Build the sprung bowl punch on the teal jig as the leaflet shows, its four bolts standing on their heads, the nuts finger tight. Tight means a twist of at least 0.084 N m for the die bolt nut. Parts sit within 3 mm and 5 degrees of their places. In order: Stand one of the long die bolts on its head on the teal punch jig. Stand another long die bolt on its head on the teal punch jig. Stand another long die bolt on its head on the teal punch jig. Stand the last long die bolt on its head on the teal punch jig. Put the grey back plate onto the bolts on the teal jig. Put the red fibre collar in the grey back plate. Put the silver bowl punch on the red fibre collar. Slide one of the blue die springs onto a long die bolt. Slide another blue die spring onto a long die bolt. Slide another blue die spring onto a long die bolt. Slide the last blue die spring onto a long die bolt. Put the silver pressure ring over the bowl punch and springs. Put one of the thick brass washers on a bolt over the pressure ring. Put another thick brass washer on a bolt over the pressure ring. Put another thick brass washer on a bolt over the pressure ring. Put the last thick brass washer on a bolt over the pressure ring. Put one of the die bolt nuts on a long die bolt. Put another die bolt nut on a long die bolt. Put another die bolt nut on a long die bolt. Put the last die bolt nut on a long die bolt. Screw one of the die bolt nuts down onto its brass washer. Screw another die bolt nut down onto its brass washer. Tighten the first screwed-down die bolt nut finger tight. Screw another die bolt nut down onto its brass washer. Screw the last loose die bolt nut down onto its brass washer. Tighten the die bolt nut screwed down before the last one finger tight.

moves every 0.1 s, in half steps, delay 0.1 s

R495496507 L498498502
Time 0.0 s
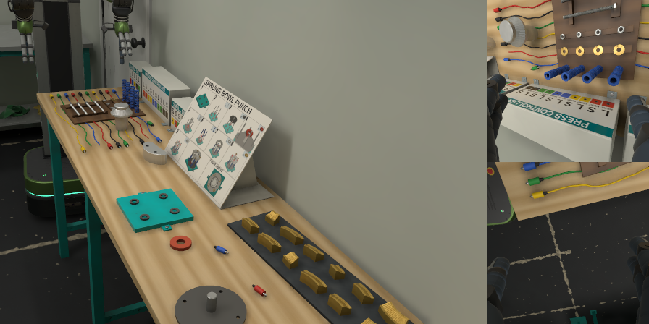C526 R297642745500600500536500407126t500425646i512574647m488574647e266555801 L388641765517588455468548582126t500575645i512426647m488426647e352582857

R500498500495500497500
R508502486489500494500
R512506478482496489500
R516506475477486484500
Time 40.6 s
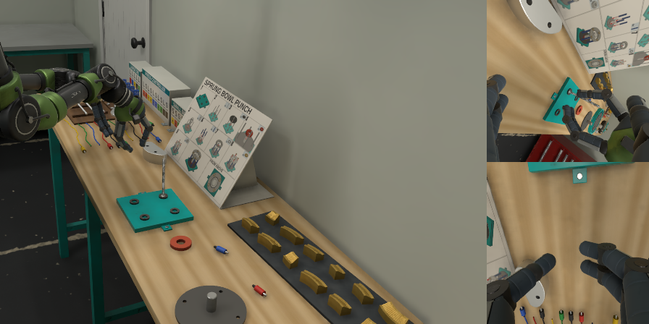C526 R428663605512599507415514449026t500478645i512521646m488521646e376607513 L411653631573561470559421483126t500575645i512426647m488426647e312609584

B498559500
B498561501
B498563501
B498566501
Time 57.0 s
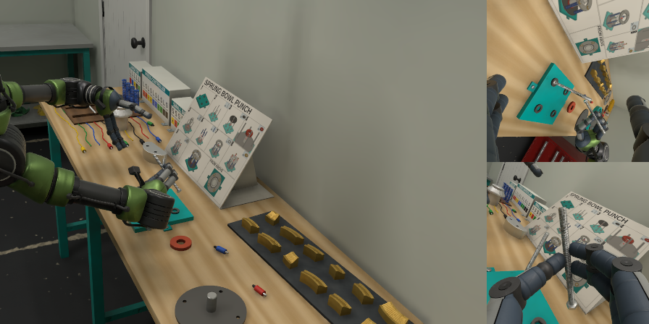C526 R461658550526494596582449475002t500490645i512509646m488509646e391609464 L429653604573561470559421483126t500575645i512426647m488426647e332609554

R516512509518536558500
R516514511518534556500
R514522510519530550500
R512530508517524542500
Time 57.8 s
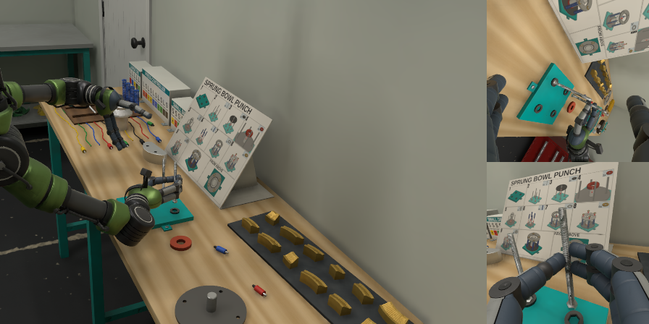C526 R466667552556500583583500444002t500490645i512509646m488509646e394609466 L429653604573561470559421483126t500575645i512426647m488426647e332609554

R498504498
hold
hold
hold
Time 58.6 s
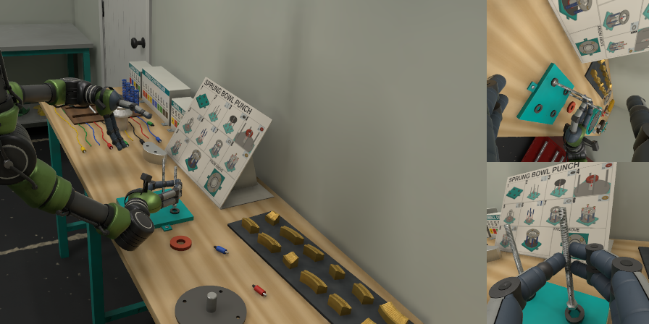C526 R466669552553500585585500447002t500490645i512509646m488509646e397609467 L429653604573561470559421483126t500575645i512426647m488426647e332609554

R505512495500474498500
R504512497500478500500
R502510498500486500500
R500510498500492500500
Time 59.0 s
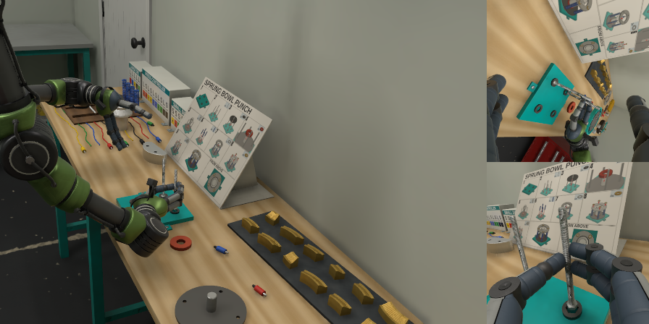C526 R467671552541500591591499459002t500490645i512509646m488509646e407607470 L429653604573561470559421483126t500575645i512426647m488426647e332609554

R498510498t500512495i500487494m500488494
R498508498
hold
hold
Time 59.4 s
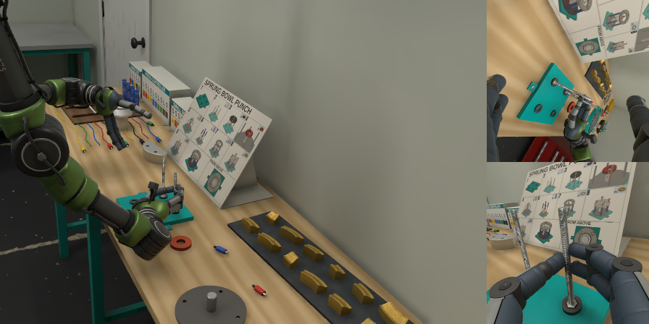C526 R466673552540500592592499460002t500489645i512509646m488508646e410606472 L429653604573561470559421483126t500575645i512426647m488426647e332609554

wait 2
Rt500507497i500494497m500494497
Rt500501500i500499500m500499500
Rt500498500i500501500m500501500
Rt500497500i500503500m500503500
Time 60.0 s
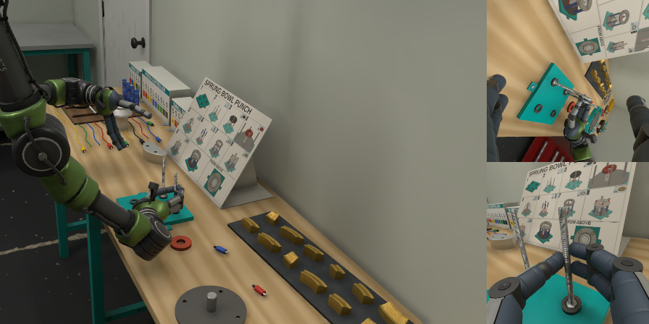C526 R466673552540500592592499460005t500488645i512510647m488510646e410606472 L429653604573561470559421483126t500575645i512426647m488426647e332609554

Rt500497500i500504500m500504500
Rt500492500i500509500m500509500
Ri500509500m500509500
Rt500494500
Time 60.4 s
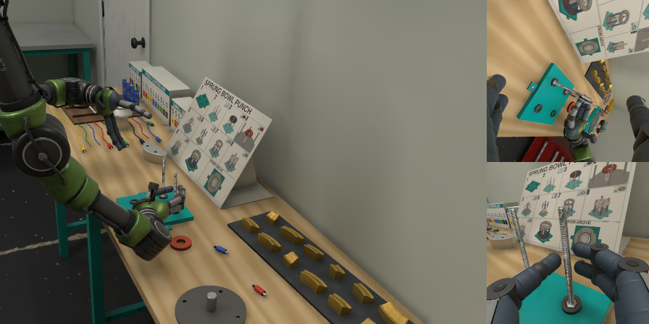C526 R466673552540500592592499460019t500481645i512517646m488517646e410606472 L429653604573561470559421483126t500575645i512426647m488426647e332609554

hold
hold
hold
hold
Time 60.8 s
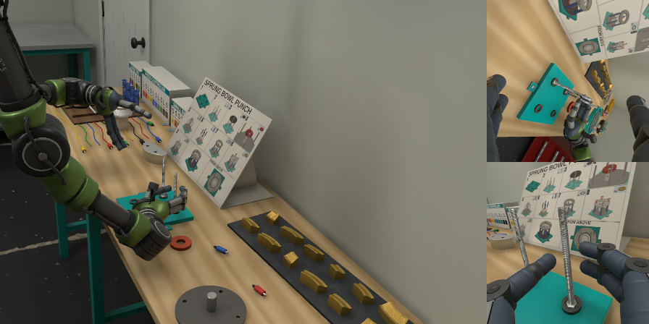C526 R466673552540500592592499460025t500478645i512520646m488520646e410606472 L429653604573561470559421483126t500575645i512426647m488426647e332609554

hold
hold
hold
hold
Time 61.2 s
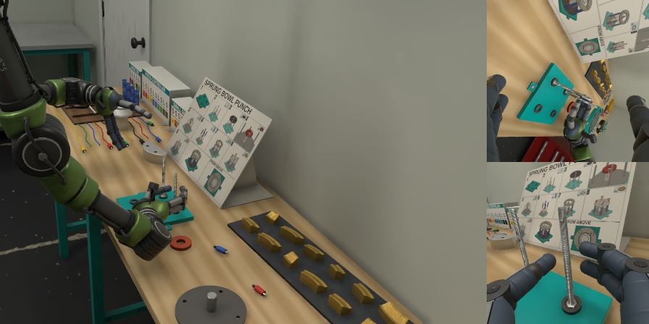C526 R466673552540500592592499460025t500478645i512520646m488520646e410606472 L429653604573561470559421483126t500575645i512426647m488426647e332609554

hold
hold
hold
hold
hold
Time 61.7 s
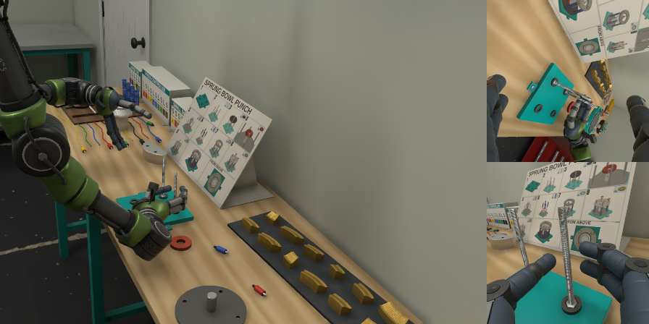C526 R466673552540500592592499460025t500478645i512520646m488520646e410606472 L429653604573561470559421483126t500575645i512426647m488426647e332609554

hold
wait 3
R491498483
R482496467500502500500
R468488447499498496500
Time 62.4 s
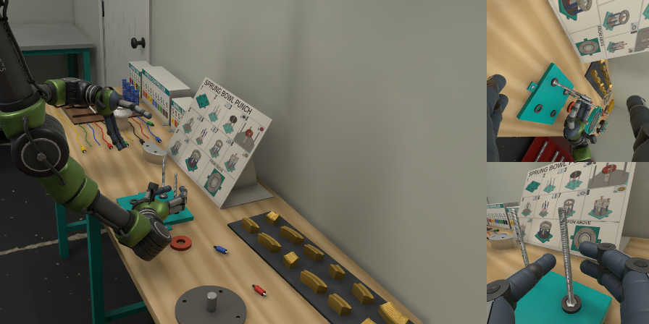C526 R465673550540500592592499460025t500478645i512520646m488520646e408607470 L429653604573561470559421483126t500575645i512426647m488426647e332609554

R459478440496492489500
R456466455491482473500
R456460479487472460500
R462458501485464450500
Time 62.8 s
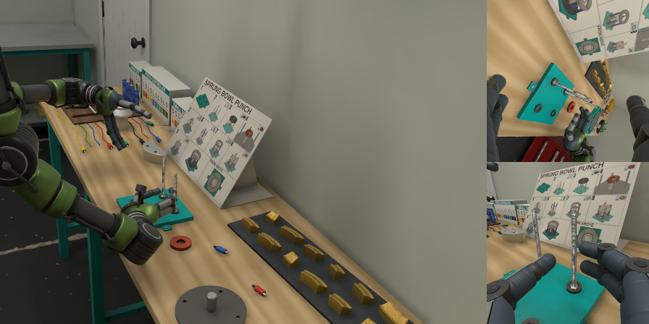C526 R458669542532500595594486468025t500478645i512521646m488520646e395609465 L429652603573561470559421483126t500575645i512426647m488426647e332609554

R467460508484460444500
R469464511484458442500
R472466513486456442500
R470468513488456443500
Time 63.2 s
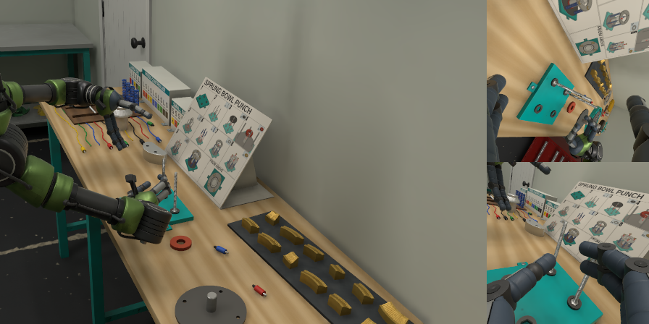C526 R453662544509502600588453493025t500478645i512521646m488520646e392609464 L429653604573561470559421483126t500575645i512426647m488426647e332609554

R472470515490454443500
R474472517492454443500
R479474518492454444500
R481476518494454444500
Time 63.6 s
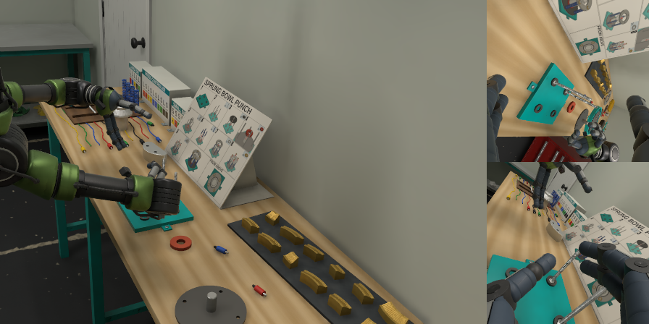C526 R448658547484509598566427518025t500478645i512521646m488520646e394609465 L429653604573561470559421483126t500575645i512426647m488426647e332609554

R481478520494452444500
R481480520496452444500
R481482521497450446500
R483482521497450446500
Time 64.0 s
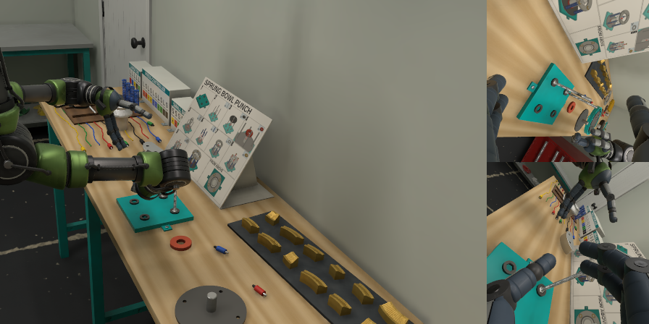C526 R444655550462521590532411534025t500478645i512521646m488520646e396609467 L429653604573561470559421483126t500575645i512426647m488426647e332609554

R485484521497454450500
R488490514498468464500
hold
R496498501499494494500
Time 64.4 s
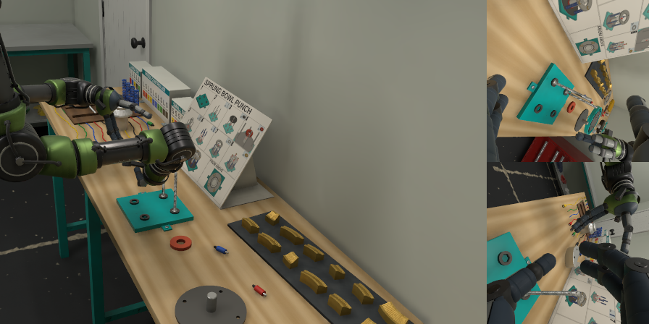C526 R442653553449533580502408539025t500478645i512521646m488520646e398608469 L429653604573561470559421483126t500575645i512426647m488426647e332609554

hold
hold
hold
R495496507501484484500
R491492516500466465500
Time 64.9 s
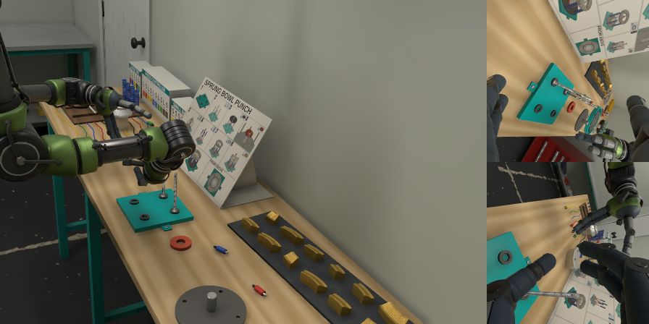C526 R442653553449533579501408539025t500478645i512521646m488520646e399608469 L429653604573561470559421483126t500575645i512426647m488426647e332609554

R488490524500452451500
R488492526497450448500
R489494528497450448500
R491494528497448448500
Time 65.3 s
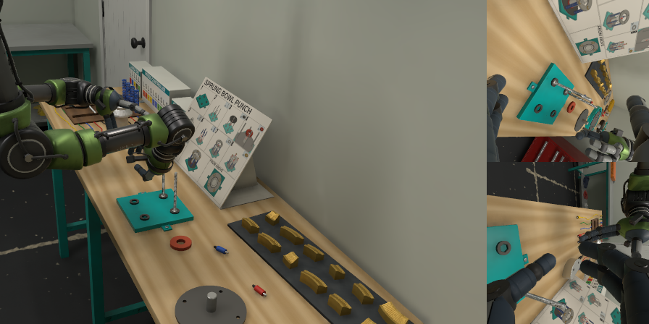C526 R440652557441549564467413536025t500478645i512521646m488520646e401608473 L429653604573561470559421483126t500575645i512426647m488426647e332609554

R491496528497448448500
R493498528497448448500
R493500530497448448500
R493502530497448448500
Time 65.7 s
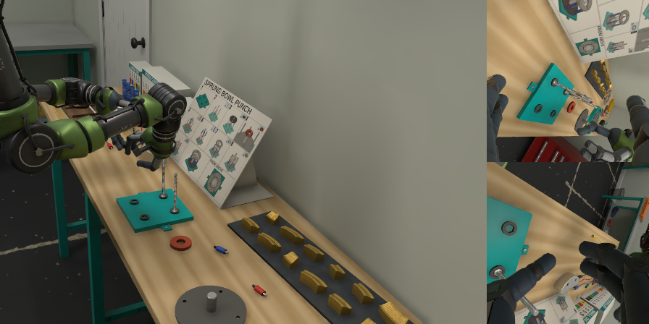C526 R439653561442568545433429522025t500478645i512521646m488520646e401607477 L429653604573561470559421483126t500575645i512426647m488426647e332609554

R493504532497450448500
R493506532497450448500
R496506533495450446500
R496508533495450446500
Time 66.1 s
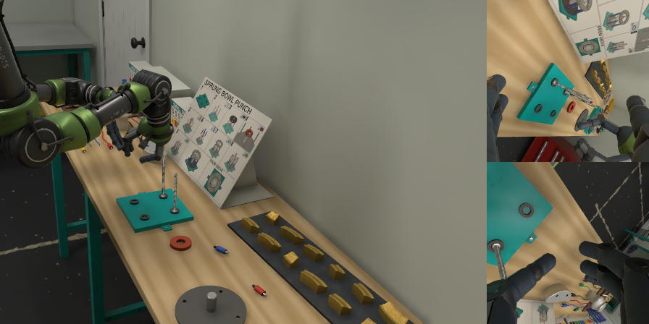C526 R438654567455585527411454499025t500478645i512521646m488520646e400607480 L429653604573561470559421483126t500575645i512426647m488426647e332609554

R498512533494452444500
R498516533495454446500
R500520535495454446500
R504522534493456446500
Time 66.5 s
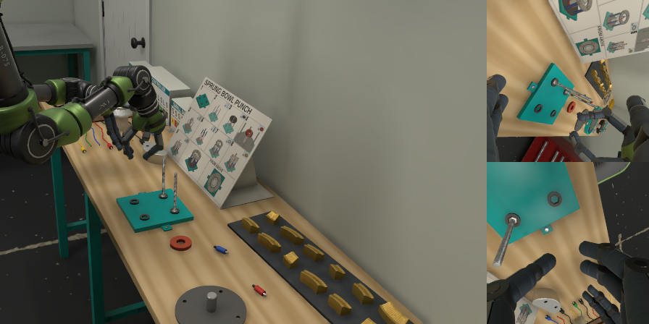C526 R439657572479597513405483473025t500478645i512521646m488520646e397607482 L429653604573561470559421483126t500575645i512426647m488426647e332609554

R505522532493462450500
R507522529495468458500
R508520521497478468500
R507514515498484478500
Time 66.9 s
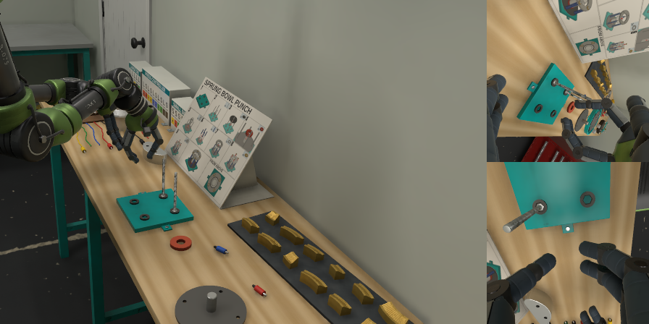C526 R441661578504600507412507453025t500478645i512521646m488520646e395607484 L429653604573561470559421483126t500575645i512426647m488426647e332609554

R503508508
R500502502501496494500
R500500500
hold
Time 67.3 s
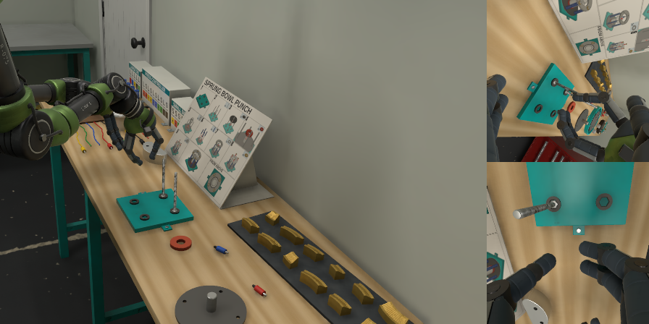C526 R442662580512599507416514448025t500478645i512521646m488520646e395606484 L429653604573561470559421483126t500575645i512426647m488426647e332609554

hold
hold
B500501500
B500505500
B500511500
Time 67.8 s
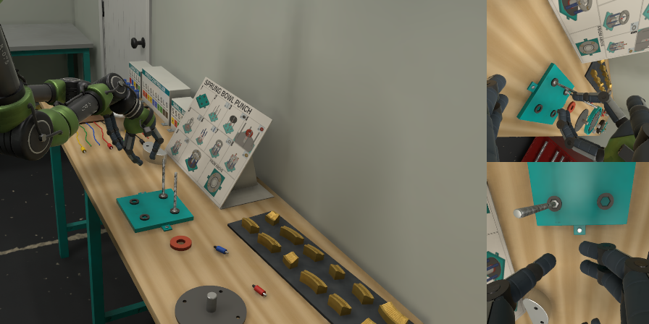C526 R442662580512599507416514448025t500478645i512521646m488520646e395606484 L429653604573561470559421483126t500575645i512426647m488426647e332609555

B499517500
B499522500
B499528499
B499533499
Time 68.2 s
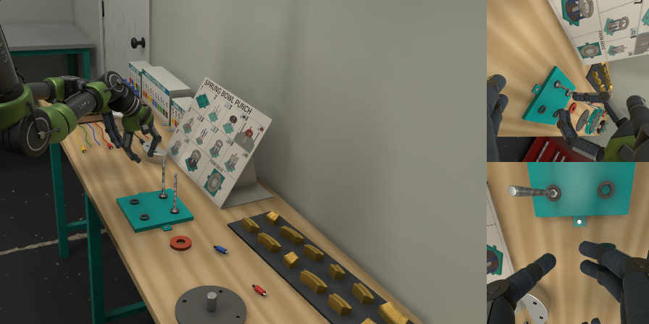C526 R438662586512599507416514448025t500478645i512521646m488520646e390606492 L425653610573561470559421483126t500575645i512426647m488426647e327609562

B498538499
B498542500
B498547500
B498551500
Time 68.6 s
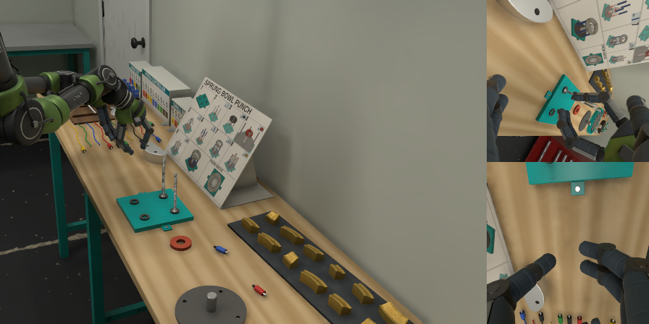C526 R430662600512599507416514448025t500478645i512521646m488520646e381606507 L417653624573561470559421483126t500575645i512426647m488426647e318609577

B498555499
B498558499
B498561499
B498564499
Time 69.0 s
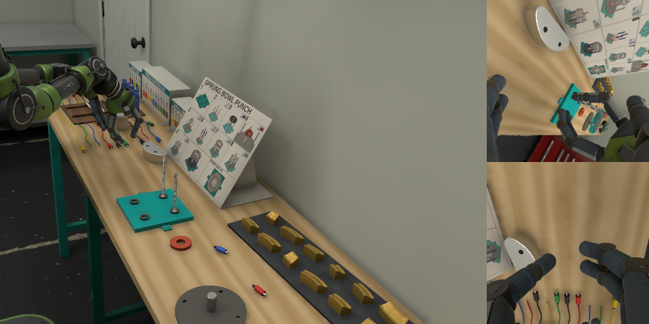C526 R418662620512599507415514448025t500478645i512521646m488520646e369606527 L405653644573561469559421483126t500575645i512426647m488426647e306609598

B498566499
B498568499
B497568499
B497569499
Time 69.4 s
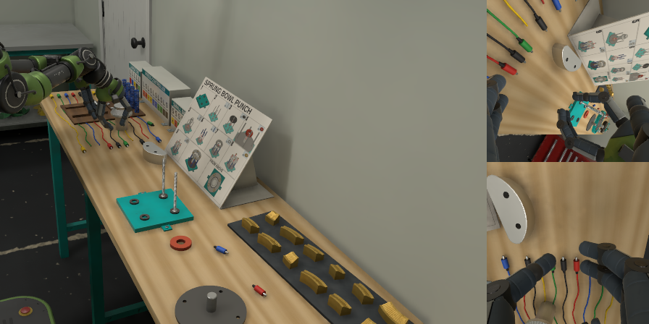C526 R404662644512599507415514449025t500478645i512521646m488520646e354606551 L391653668573561469559421483126t500575645i512426647m488426647e292609622

B497569500
B498569500
B498568499
B498567499
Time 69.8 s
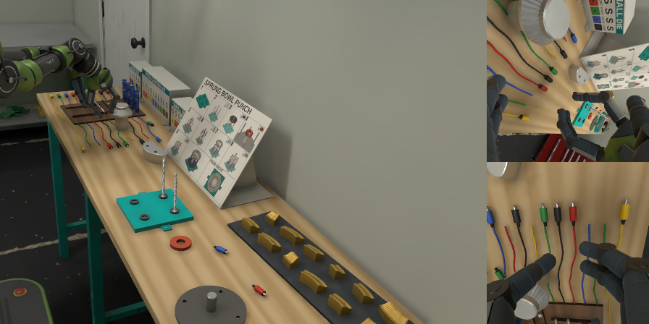C526 R389662668512599507415514449025t500478645i512521646m488520646e340606576 L376653693573561469558421483126t500575645i512426647m488426647e277609647

B497565499
R499498496 B497563499
B498560499
B498557499
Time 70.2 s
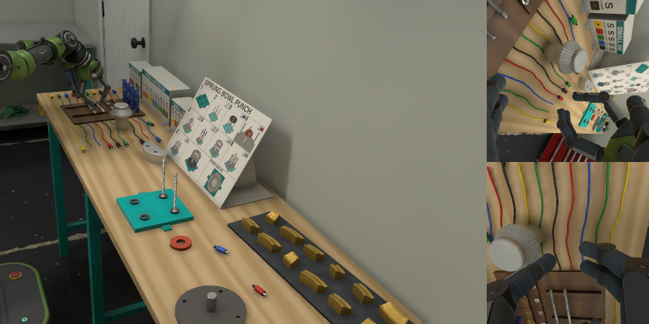C526 R375662692512599507415514449025t500478645i512521646m488520646e326607598 L363653716573561469558421482126t500575645i512426647m488426647e264609670

B498553499
B498549499
B499545500
B499541500
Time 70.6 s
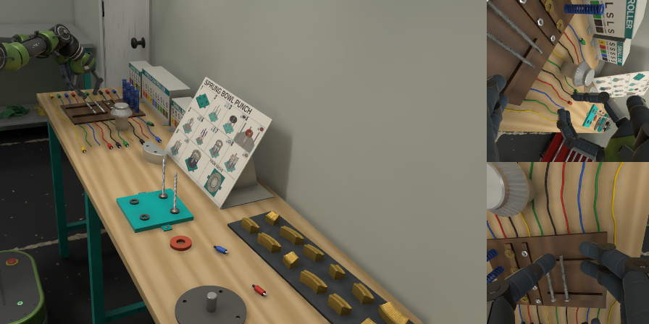C526 R365662710512599507415514449025t500478645i512521646m488520646e316607616 L352653734573561469558421482126t500575645i512426647m488426647e253609688

B499536500
B499531499
B499525500
B499520500
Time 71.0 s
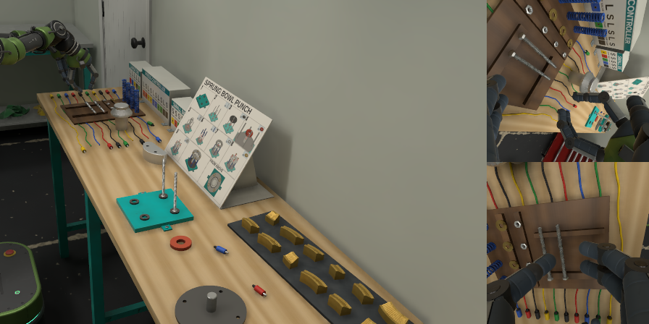C526 R357662723512599507415514449025t500478645i512521646m488520646e309607628 L345653747573561468558421482126t500575645i512426647m488426647e247609699

B499514500
B499509499
hold
hold
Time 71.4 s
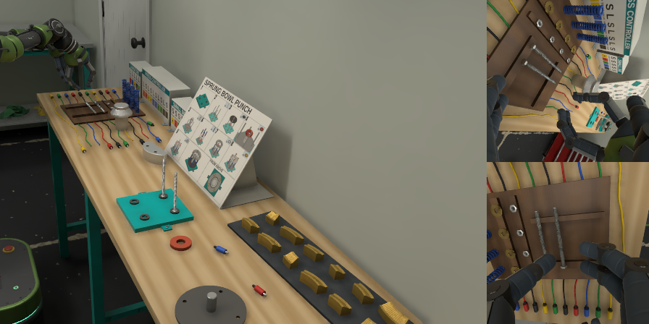C526 R355662727512599507415514449025t500478645i512521646m488520646e307607632 L342653751573561468558421482126t500575645i512426647m488426647e244609703

hold
hold
hold
hold
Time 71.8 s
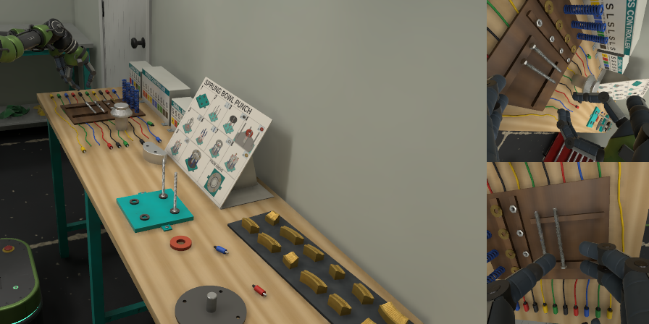C526 R355662727512599507415514450025t500478645i512521646m488520646e307606632 L342653751573561468558421482126t500575645i512426647m488426647e245609703

R504516501t500504500i500496500m500496500
R513536504500498500500
R528558511t500504500i500496500
R537566516500496500500t500501500i500499500m500499500
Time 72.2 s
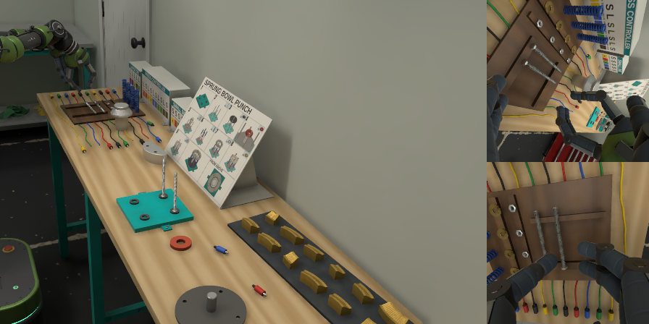C526 R356666728512599507415514449019t500481645i512518646m488517646e308606633 L342653751573561468558421482126t500575645i512426647m488426647e245609703

R533562517t500506498i500495499m500496499
R522550510t500502500i500499500m500499500
R509530503t500507498i500495499m500495499
Rt500500501i500499500m500500501
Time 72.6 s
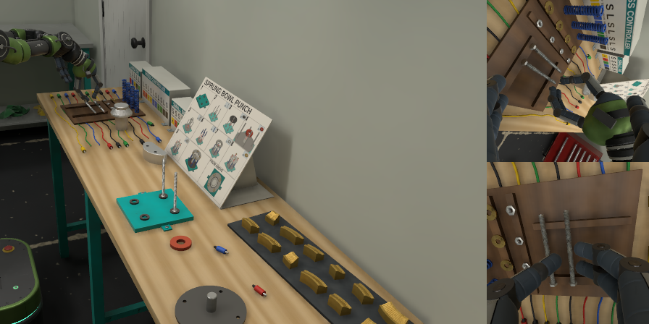C526 R361676730511599507416513448013t500485645i512515646m488515646e310604638 L342653751573561468558421482126t500575645i512426647m488426647e245609703

R500502498t500505498i500495499m500496499
Rt500497502i500502501m500501501
Rt500497501
Rm500502501
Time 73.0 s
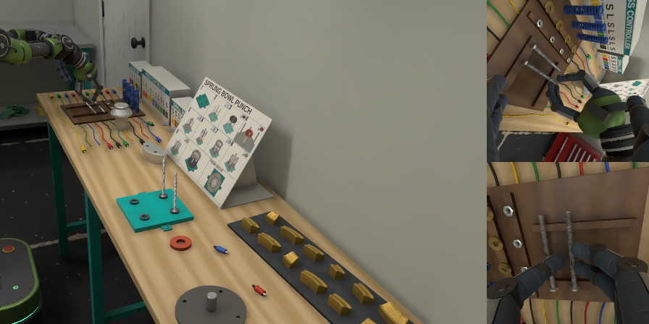C526 R362677730512599507416514448009t500487645i512513646m488513646e310604639 L342653751573561468558421482126t500575645i512426647m488426647e245609703

R498510500
R495532505
R493548507
R493550507
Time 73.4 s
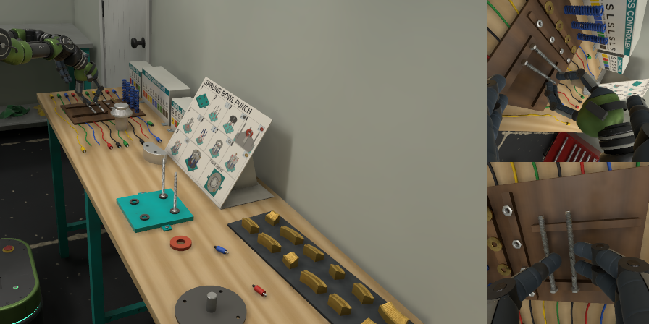C526 R361680731512599507416514448013t500484645i512515647m488514647e311604641 L342653751573561468558421482126t500575645i512426647m488426647e245609703

R496538503
hold
hold
hold
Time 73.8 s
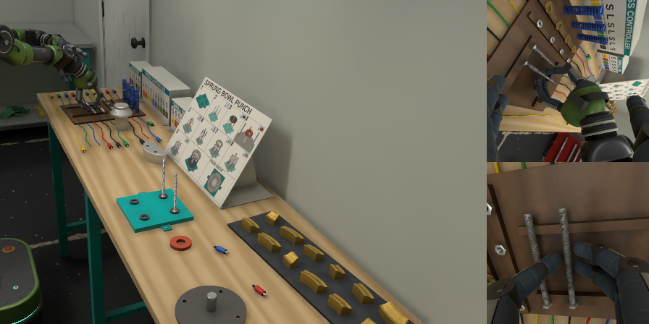C526 R361687732512599507416514448014t500484645i512515647m488515647e312603643 L342653751573561468558421482126t500575645i512426647m488426647e245609703

hold
hold
Rt500504500i500496500m500496500
Rt500505500i500495500m500495500
Ri500495500m500495500
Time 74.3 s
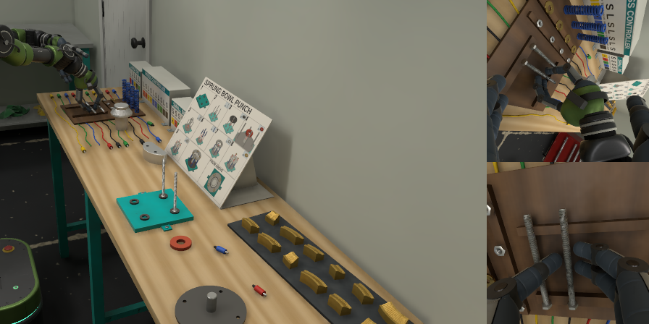C526 R361687732512599507416514448008t500487645i512512647m488512647e312603643 L342653751573561468558421482126t500575645i512426647m488426647e245609703

Rt500505500i500495500m500495500
Rt500499500i500494500m500499500
Rt500505498i500496498m500496498
Rt500511495i500492496m500491496
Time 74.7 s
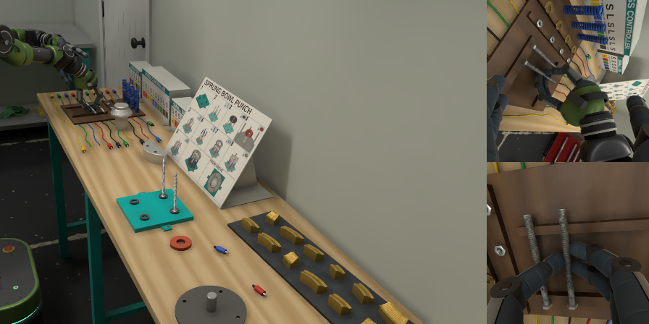C526 R361687732512599507416514448005t500488646i512509647m488510647e312603643 L342653751573561468558421482126t500575645i512426647m488426647e245609703

R500500498t500517491i500490494m500488494
Rt500516492i500489495
Ri500488495m500488495
hold
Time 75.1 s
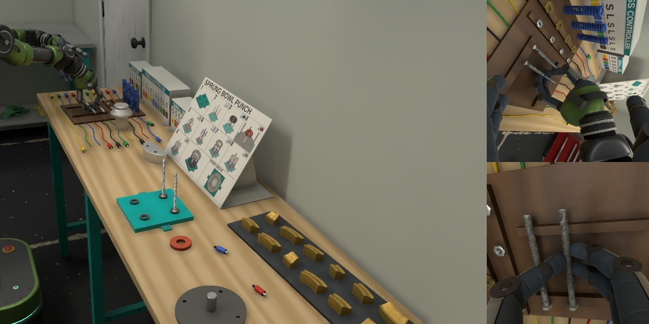C526 R361687732512599507416514448002t500490644i512509646m488509646e312603643 L342653751573561468558421482126t500575645i512426647m488426647e245609703

Rt500514494
hold
hold
R498474498
R499452496503502504500
